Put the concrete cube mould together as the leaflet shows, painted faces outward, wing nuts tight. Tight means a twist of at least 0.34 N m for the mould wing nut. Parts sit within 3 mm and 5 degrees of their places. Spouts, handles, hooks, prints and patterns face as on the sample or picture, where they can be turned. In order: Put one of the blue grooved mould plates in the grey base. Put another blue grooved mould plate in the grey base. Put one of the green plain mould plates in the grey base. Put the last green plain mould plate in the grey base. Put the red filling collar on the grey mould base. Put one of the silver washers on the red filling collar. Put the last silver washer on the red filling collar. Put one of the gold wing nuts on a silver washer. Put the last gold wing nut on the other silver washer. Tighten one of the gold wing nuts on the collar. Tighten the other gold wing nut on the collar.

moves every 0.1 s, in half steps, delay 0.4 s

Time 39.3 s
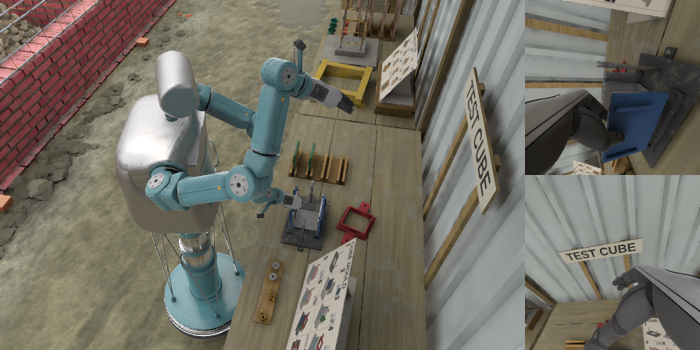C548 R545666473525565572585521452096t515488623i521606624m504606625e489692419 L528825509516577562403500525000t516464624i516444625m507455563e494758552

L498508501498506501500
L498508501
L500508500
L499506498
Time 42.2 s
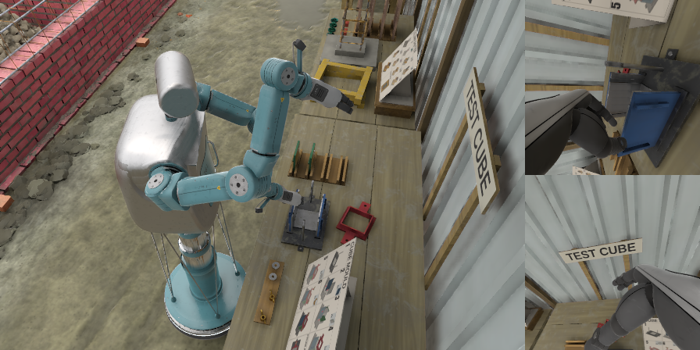C548 R545666473525565572585521452096t515488623i521606624m504606625e489692419 L528821510519578560404500529013t515473624i515433625m506457574e495756557

L501462523
L503480514
L502492506
hold
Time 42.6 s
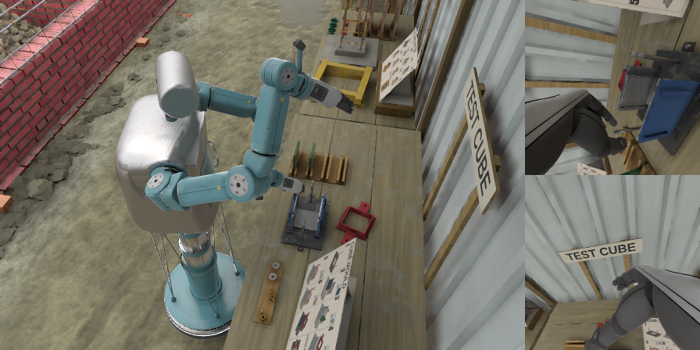C548 R545666473525565572585521452096t515488623i521606624m504606625e489692419 L529808516519578560404500530014t515473624i515433625m506456574e498748565

hold
R500498500 L499500498
R498488501e506496513 L499488498e489520506
R498472501e512488523 L499472498e473538513
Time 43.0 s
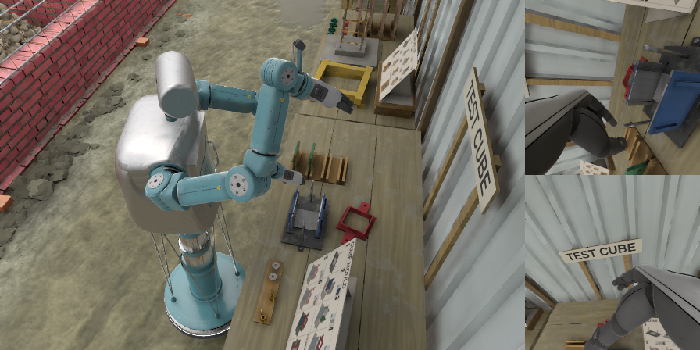C548 R545666473525565572585521452096t515488623i521606624m504606625e489692419 L529802519519578560404500529014t515473624i515433625m506456574e499745568

R498458501e512474530 L500458500e462538513
R498452501e508466531 L501452502e460532505
R500456500e508468529 L501454502e458530499
R504468501e509476527 L500466500e454530494
R504484501e510492522 L500484500e456538489
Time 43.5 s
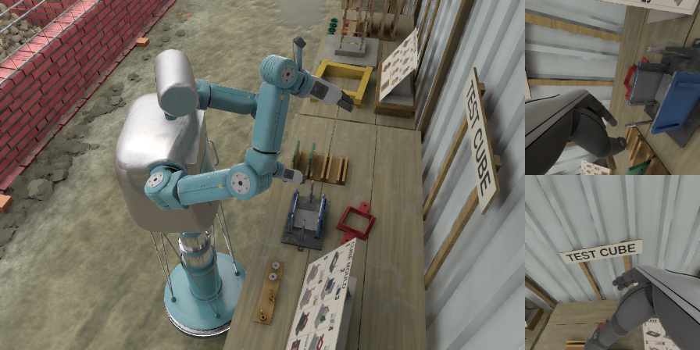C548 R545663473524565572585522452096t515488623i521606624m504606625e490690422 L529799519518578560404500529014t515473624i515433625m506456574e496749570

Re505502515 Le472532492
hold
hold
hold
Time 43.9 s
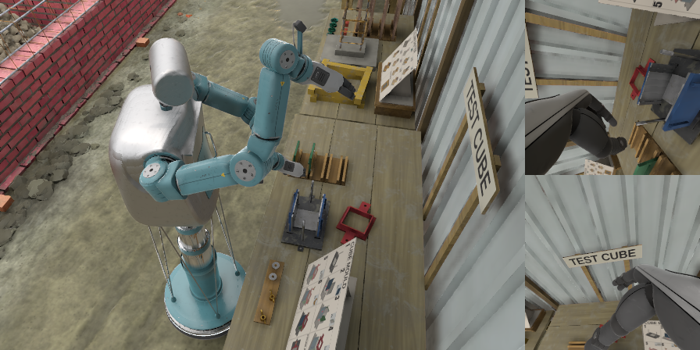C548 R545654473524565572585522452096t515488623i521606624m504606625e492684428 L529790519518578560404500529014t515473624i515433625m506456574e487755570

hold
L502506518t500503500i500497500
L505512539
L506518563
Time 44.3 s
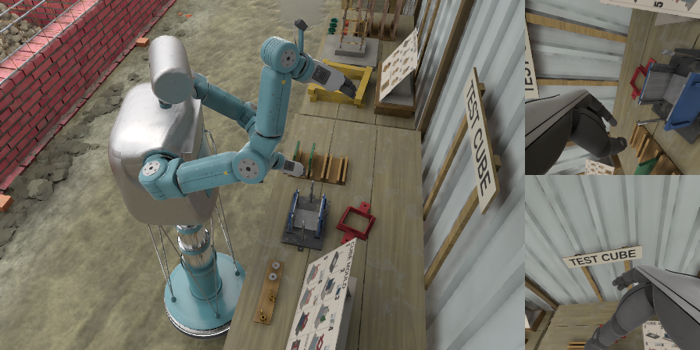C548 R545653473525565572585522452096t515488623i521606624m504606625e493684430 L529790519518578560404500529014t515473624i515433625m506456574e484759569

L508522580
L508526592500498500500
L508528599
L508528601502496499500e467486585
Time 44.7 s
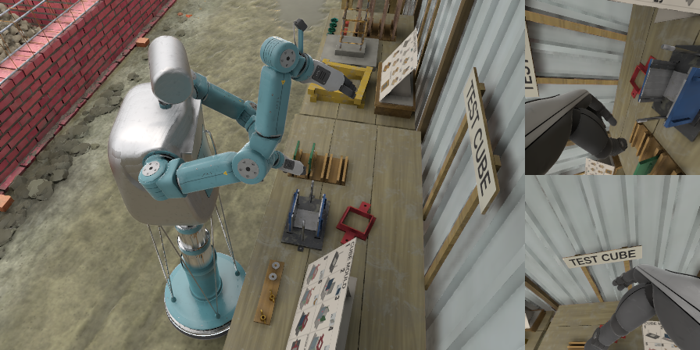C548 R545653473525565572585521452096t515488623i521606624m504606625e493684430 L529791523518578560404500529017t515475624i515431625m506456574e483760572

L509530602
L511530602
L508530601500498500500
L508532601502496499500
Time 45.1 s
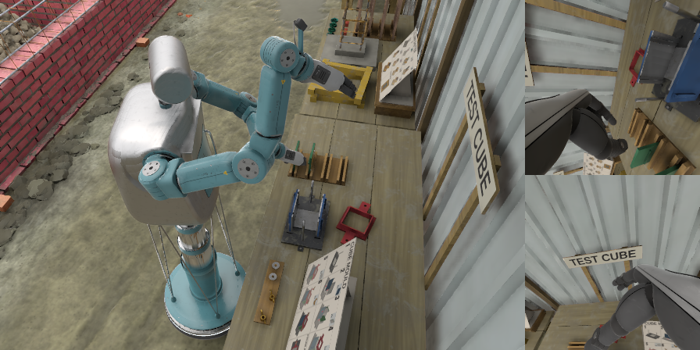C548 R545653473525565572585521452096t515488623i521606624m504606625e493684430 L531796542518578560404500529018t515476624i515430625m506456574e477760589

L510536600
L509540596500498500500e463476548
L507542590500498500500e469478540
L506544574
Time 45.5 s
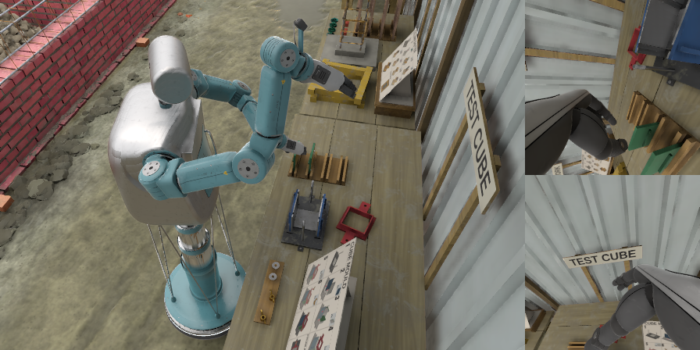C548 R545653473525565572585521452096t515488623i521606624m504606625e493684430 L533803564517577561404500527018t515476624i515430625m506456574e469756606

L506544555
L503536533
L501528515500498500500
L501514504
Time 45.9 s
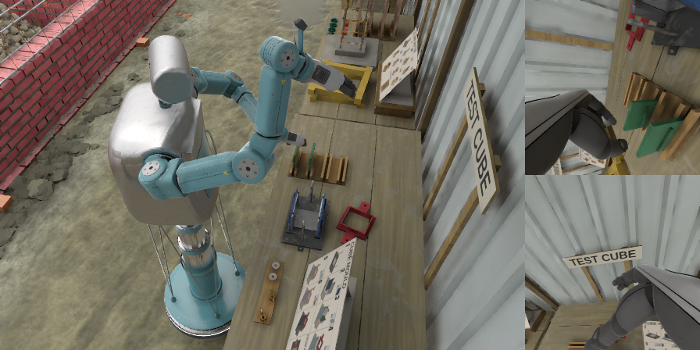C548 R545653473525565572585521452096t515488623i521606624m504606625e493684430 L535811584516577562403500525018t515476624i515430625m506456574e461752616

hold
hold
L497512499
L498526501499502498500
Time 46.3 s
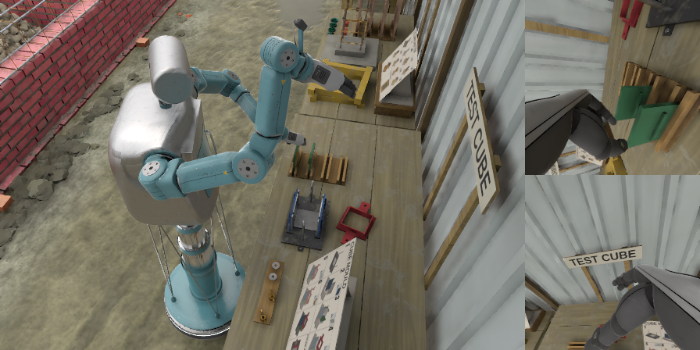C548 R545653473525565572585521452096t515488623i521606624m504606625e493684430 L536819592515577563403500524018t515476624i515430625m506456574e458752617

L500534500
L500534500499500498500
L500534500
L500532500
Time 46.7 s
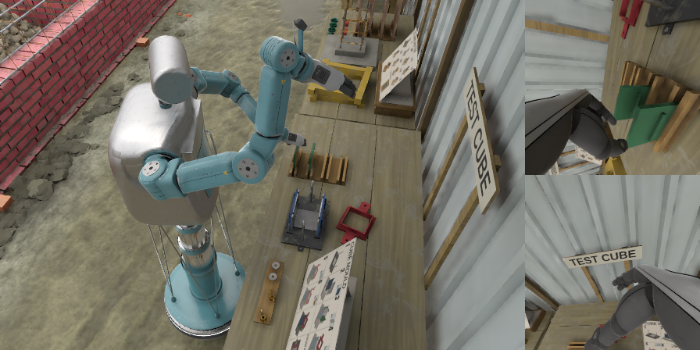C548 R545653473525565572585521452096t515488623i521606624m504606625e493684430 L536820592515577562403500524018t515476624i515430625m506456574e458753617

L500526500
L499522498
L500512500
L500504500
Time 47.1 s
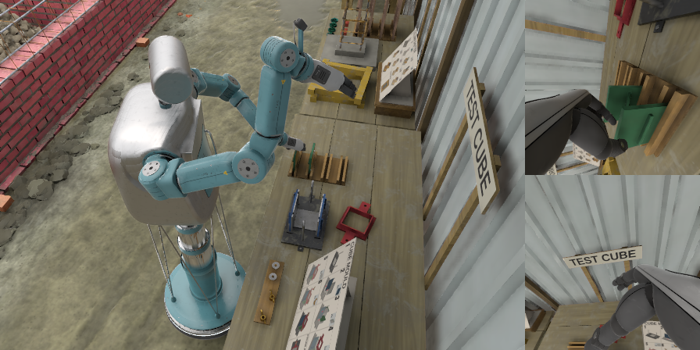C548 R545653473525565572585521452096t515488623i521606624m504606625e493684430 L535827592516577562403501524018t515476624i515430625m506456574e458756614

hold
hold
Lt500495500i500504500
hold
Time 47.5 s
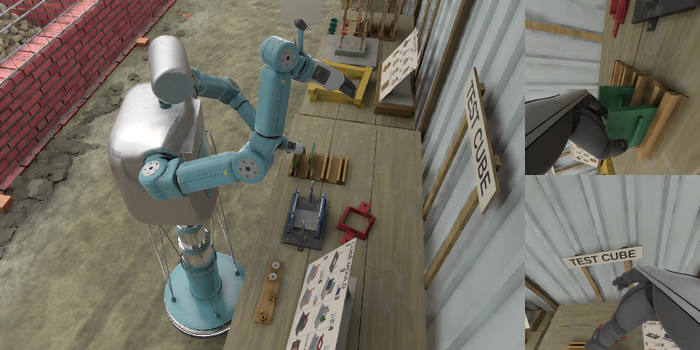C548 R545653473525565572585521452096t515488623i521606624m504606625e493684430 L536832592516577562403501524018t515476624i515430625m506456574e458758613

Lt500495500i500504500
Lt500496500i500504500
Lt500496500i500504500
Li500504500
Lt500497500i500504500
Lt500497500i500504500
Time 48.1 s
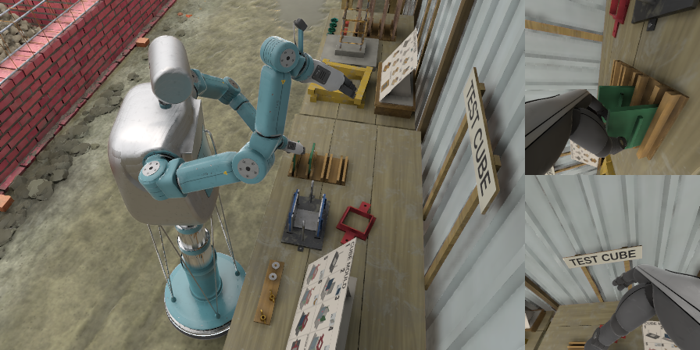C548 R545653473525565572585521452096t515488623i521606624m504606625e493684430 L535832592517577562403501524012t515472624i515434625m506456574e458759613

Lt500496500i501505500
Lt500496500i501505500
Lt500496500i501505500
Lt500499500i500501500
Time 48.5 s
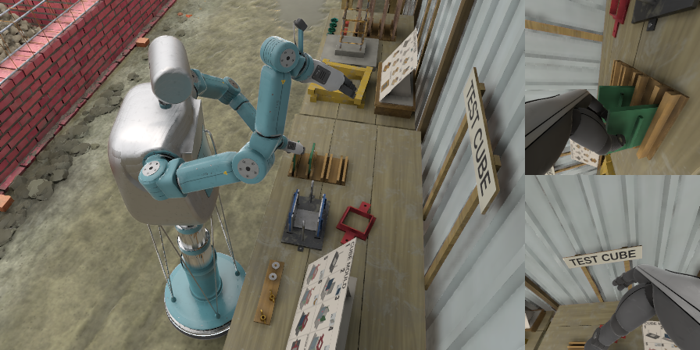C548 R545653473525565572585521452096t515488623i521606624m504606625e493684430 L536832592517577562403501524006t515468624i515438625m506456574e458758613

Lt501491497i501509497m500500498
Lt502482493i503518492m500500497
Lt502476490i504523489m500500497
Lm500500497
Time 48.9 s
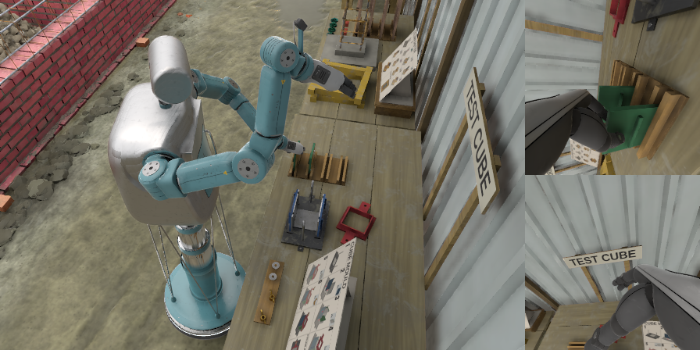C548 R545653473525565572585521452096t515488623i521606624m504606625e493684430 L535832592517577562403501524001t515465625i516443626m506456574e458758613

Lt502476490i504523489m500500497
Lm500500497
L500492500m500500497
L500478500
L502464499m500500497
L502454499e503476516
L499450498m500500497e504474518
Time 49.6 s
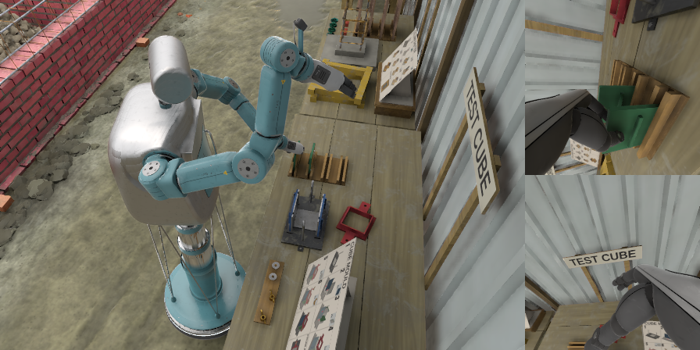C548 R545653473525565572585521452096t515488623i521606624m504606625e493684430 L536832592517577562403501524000t515463624i517444625m506456569e458758613

L499448498500504500500
L499444492500510500500
L499436485502518499500m500499498
L501430470500526500500
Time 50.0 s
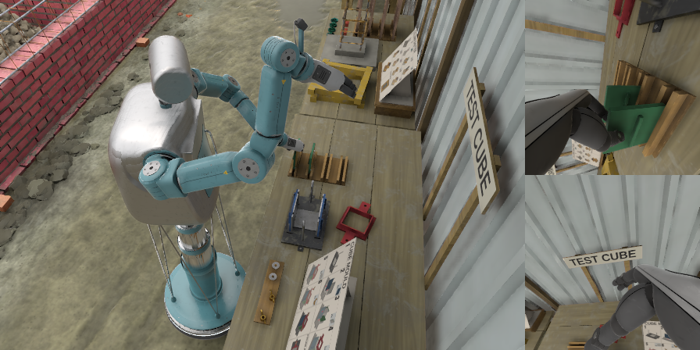C548 R545653473525565572585521452096t515488623i521606624m504606625e493684430 L535826592516577562403501524000t516463624i517445625m506456566e458756615

L501428453500536500500
L504430435500544500500
L505438422502550499500
L507448415502556499500
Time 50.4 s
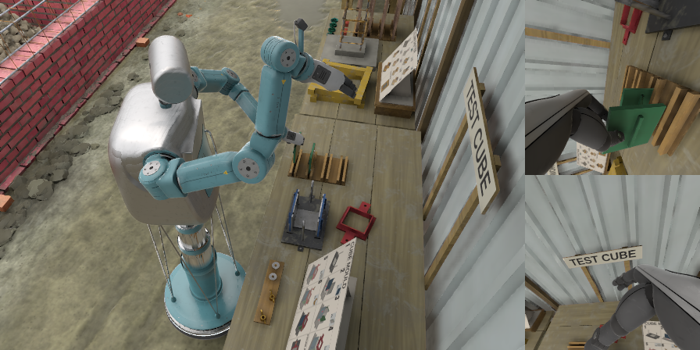C548 R545653473525565572585521452096t515488623i521606624m504606625e493684430 L536815591521577561405501531000t516463624i517445625m507456563e457750620

L507456413500558500500e520472502
L507464413500558500500e525472498
L507470413500560500500
L508474411500560500500
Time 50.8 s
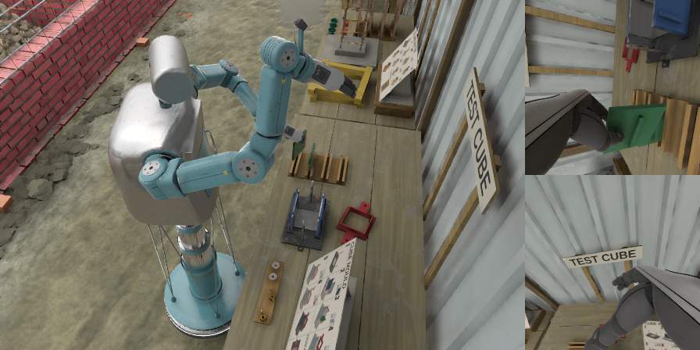C548 R545653473525565572585521452096t515488623i521606624m504606625e493684430 L537801578539576552419501559000t516463624i517445625m507455562e457744623

L510476410500560500500
L511480408501558502500
L512484405501556502500
L511490408500552500500
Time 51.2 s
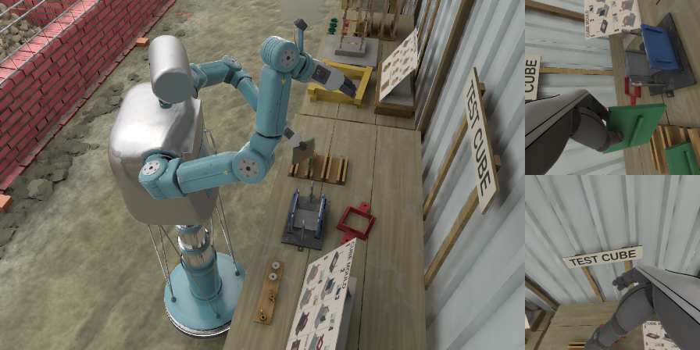C548 R545653473525565572585521452096t515488623i521606624m504606625e493684430 L540794559557576531451500587000t516463624i517445625m507455562e462738623

L511500414499544498500e568452445
L509512427500534500500e562458441
L507524445500526500500e547474446
L506528466500518500500e526498464
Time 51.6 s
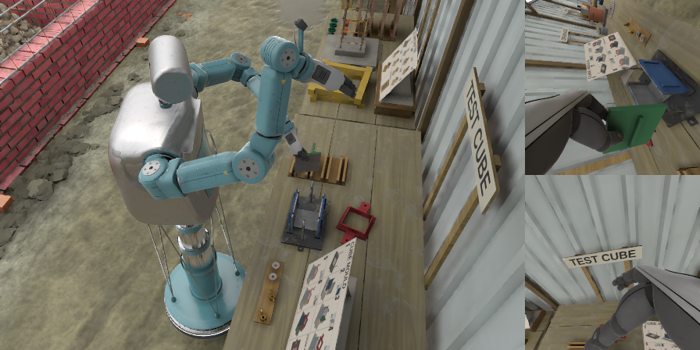C548 R545653473525565572585521452096t515488623i521606624m504606625e493684430 L542791538564577505492500600000t516463624i517445625m507455562e473732617

L501528485500510500500
L499524496500506500500
L500518500
L500512500
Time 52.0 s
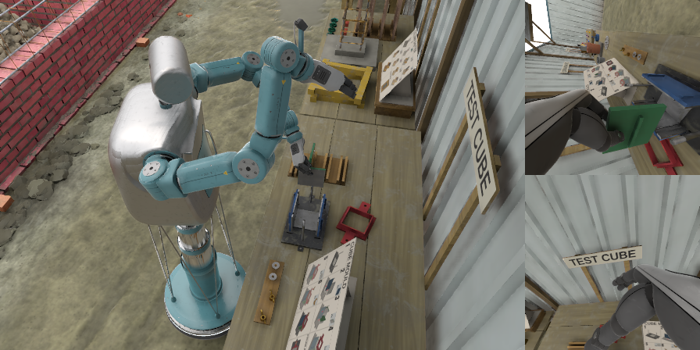C548 R545653473525565572585521452096t515488623i521606624m504606625e493684430 L545794522563577488519500598000t516463624i517445625m507455562e486724605

L498504501
hold
hold
L499502503
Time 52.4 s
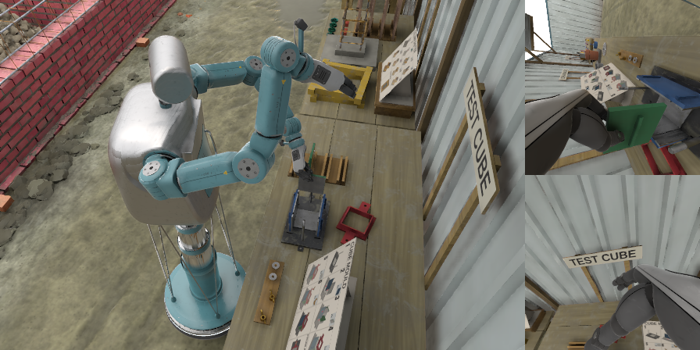C548 R545653473525565572585521452096t515488623i521606624m504606625e493684430 L545799519562577484524500597000t516463624i517445625m507455562e487728602

L499508503498500501500
L499510503496498501500
L499508503
hold
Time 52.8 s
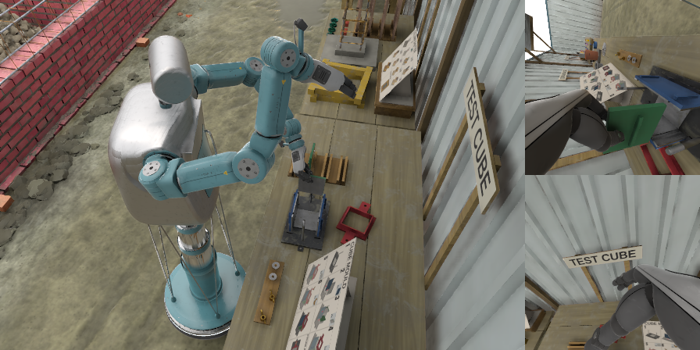C548 R545653473525565572585521452096t515488623i521606624m504606625e493684430 L545800519562577484524500597000t516463624i517445625m507455562e487729602

hold
hold
hold
L500498500497500499500
